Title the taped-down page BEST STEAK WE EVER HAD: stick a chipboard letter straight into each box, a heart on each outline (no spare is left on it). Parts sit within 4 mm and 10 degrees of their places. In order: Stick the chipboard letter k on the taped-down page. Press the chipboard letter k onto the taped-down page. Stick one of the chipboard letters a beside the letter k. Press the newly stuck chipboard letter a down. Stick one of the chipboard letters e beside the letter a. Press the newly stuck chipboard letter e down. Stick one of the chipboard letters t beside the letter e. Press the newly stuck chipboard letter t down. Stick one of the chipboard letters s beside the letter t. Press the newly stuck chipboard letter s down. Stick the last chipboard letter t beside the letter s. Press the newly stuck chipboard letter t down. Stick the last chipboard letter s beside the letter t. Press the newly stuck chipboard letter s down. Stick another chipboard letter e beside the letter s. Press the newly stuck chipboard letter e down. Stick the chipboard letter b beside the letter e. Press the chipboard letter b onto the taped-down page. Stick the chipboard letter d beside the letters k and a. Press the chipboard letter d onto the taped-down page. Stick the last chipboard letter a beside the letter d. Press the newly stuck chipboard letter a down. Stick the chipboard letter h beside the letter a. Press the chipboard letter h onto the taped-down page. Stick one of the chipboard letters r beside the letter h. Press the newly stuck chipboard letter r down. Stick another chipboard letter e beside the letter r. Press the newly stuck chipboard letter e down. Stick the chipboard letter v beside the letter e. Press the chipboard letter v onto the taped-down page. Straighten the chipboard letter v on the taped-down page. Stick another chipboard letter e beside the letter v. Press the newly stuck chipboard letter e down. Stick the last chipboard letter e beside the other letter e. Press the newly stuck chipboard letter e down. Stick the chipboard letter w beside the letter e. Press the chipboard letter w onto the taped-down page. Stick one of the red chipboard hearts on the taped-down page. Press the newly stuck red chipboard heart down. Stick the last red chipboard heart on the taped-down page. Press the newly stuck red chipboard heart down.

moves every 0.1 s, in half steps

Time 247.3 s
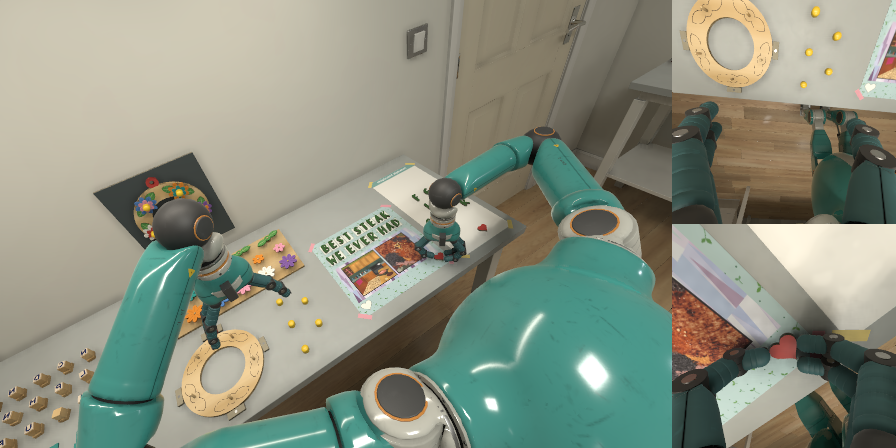C544 R545677391500600500598500481024t500479629i512520631m488520630e612620425 L441620324501600500583499556126t500575645i512426647m488426647e428596259

R502490501
R512492499
R521498497
R521502498
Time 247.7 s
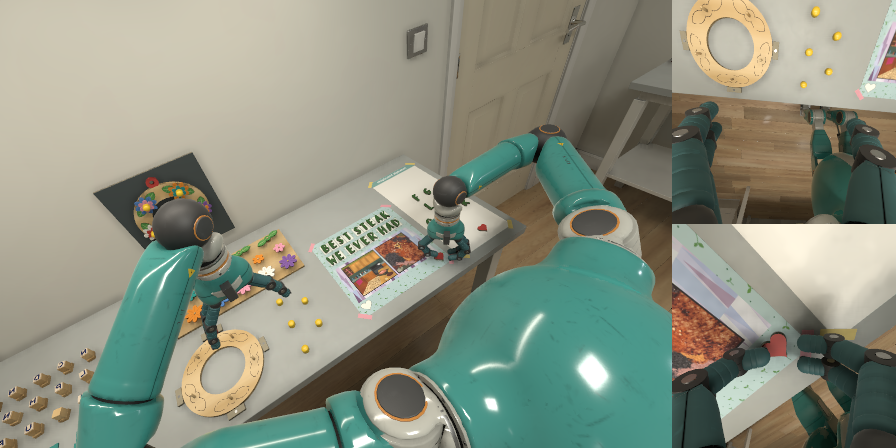C544 R548676390500600500598500481024t500479629i512520631m488520630e614619425 L441620324501600500583499556126t500575645i512426647m488426647e428596259

R514504498
R507508499
R502514501
hold
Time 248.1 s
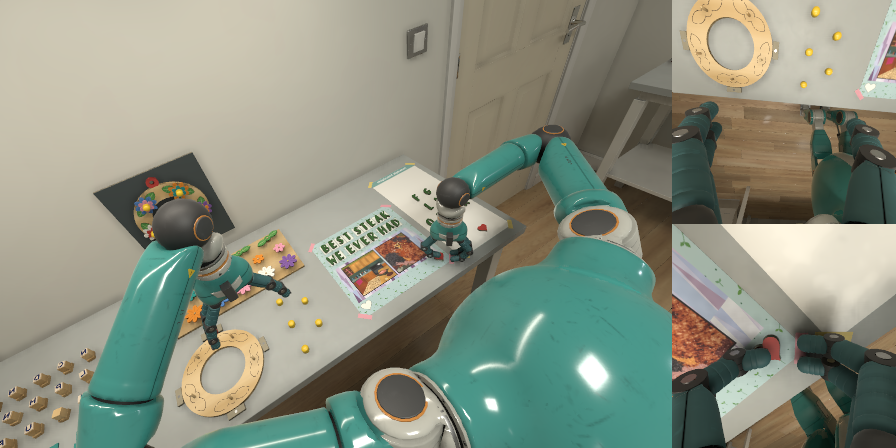C544 R549677390499600500598501481023t500480628i512520631m488520630e616619424 L441620324501600500583499556126t500575645i512426647m488426647e428596259

R502508501
Rt500499502
Rt500499503
R503504499
R504496500
R505486502t500498503
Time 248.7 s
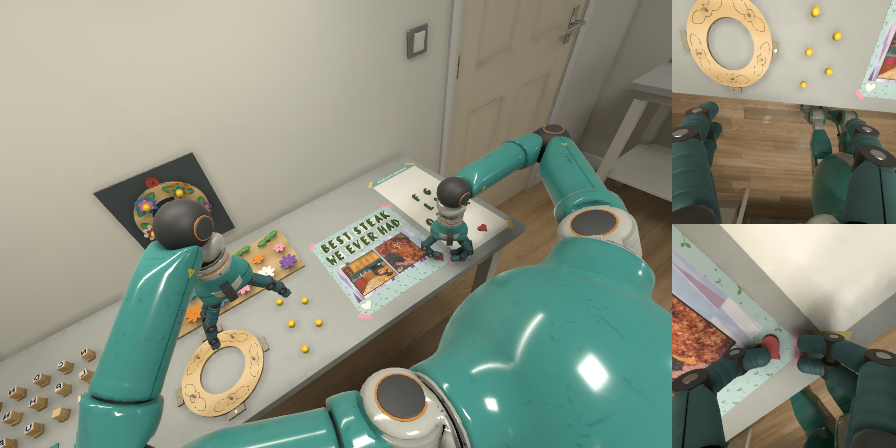C544 R549677390500600500598500481024t500479630i512520631m488520630e616619424 L441620324501600500583499556126t500575645i512426647m488426647e428596259

R514482508t500499502
R525480518t500498500i500502500m500502500
R545482532t500499499e566466480
R561484543e585458468
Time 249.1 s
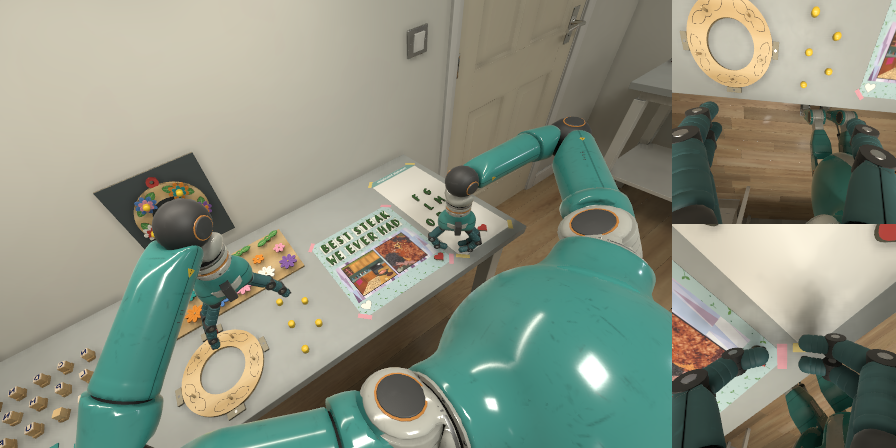C544 R556672396500600500598500481027t500477630i512521631m488521631e625614422 L441620324501600500583499556126t500575645i512426647m488426647e428596259

R574488554t500500499e600456453
R582494557e604456442
R582498557e591454436
R575504552e569456439
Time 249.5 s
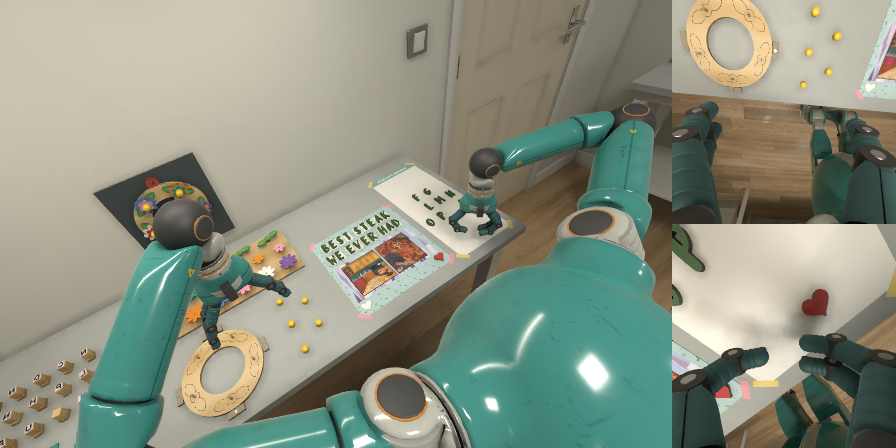C544 R574672408500600500598500481027t500477630i512522631m488522631e646605410 L441620324501600500583499556126t500575645i512426647m488426647e428596259

R560508543e548466452
R543510531
R525506518
hold
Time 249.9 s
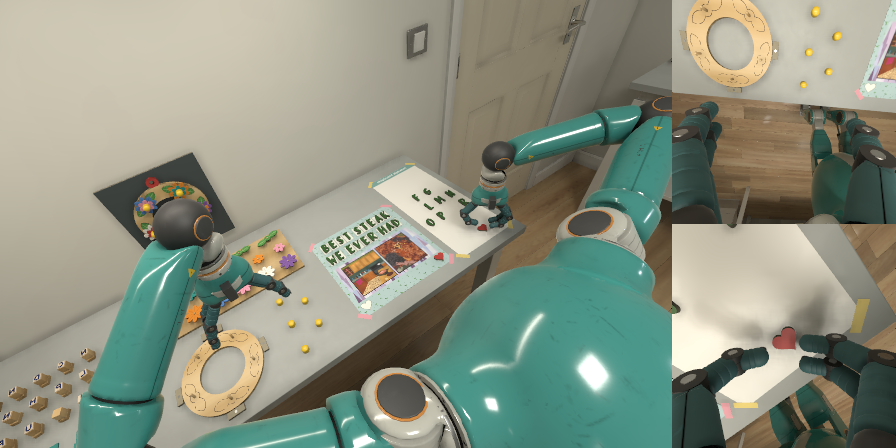C544 R582673414500600500598500481027t500477630i512522631m488522631e654599402 L441620324501600500583499556126t500575645i512426647m488426647e428597259

hold
hold
hold
R501510498
R501520498
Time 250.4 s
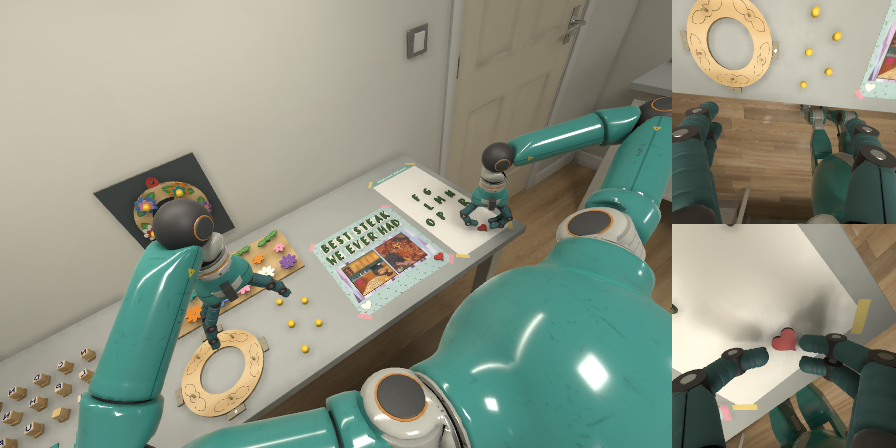C544 R582674414500600500598500481027t500477630i512522631m488522631e654599402 L441620324501600500583499556126t500575645i512426647m488426647e428597259

R500522500
R500516500
R500510500
R500508500
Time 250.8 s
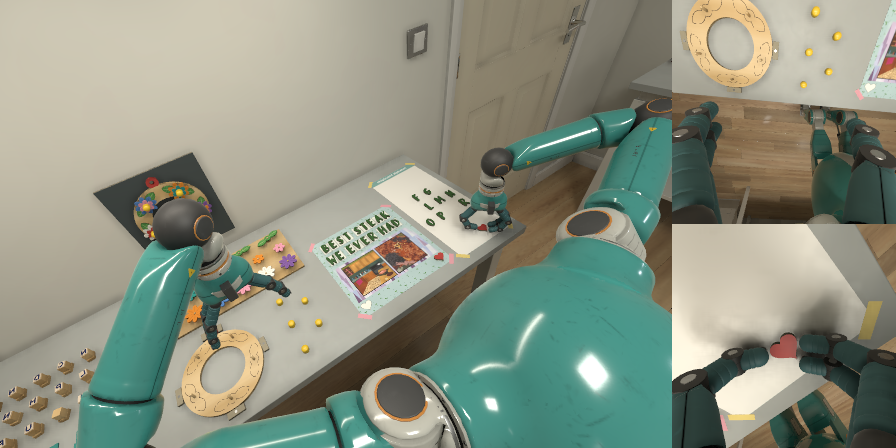C544 R582678414500600500598500482027t500477630i512522631m488522631e653600403 L441620324501600500583499556126t500575645i512426647m488426647e428597259

hold
hold
Rt500504500i500495500m500496500
Rt500505500m500495500
